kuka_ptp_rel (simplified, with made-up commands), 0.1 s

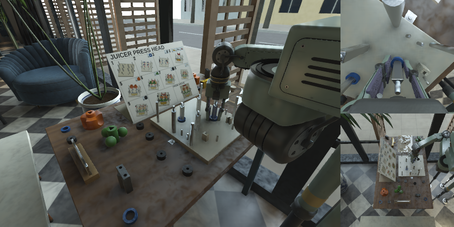R joints 107 96 -82 138 -80 91 -88, 479 -192 39, 0 0 -100, -86 -50 0, 31. Torso joints 611. Base. Camera 162 317 422, 64 -55 -54, -66 -75 -1

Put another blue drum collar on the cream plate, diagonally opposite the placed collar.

GRIP(47.8)
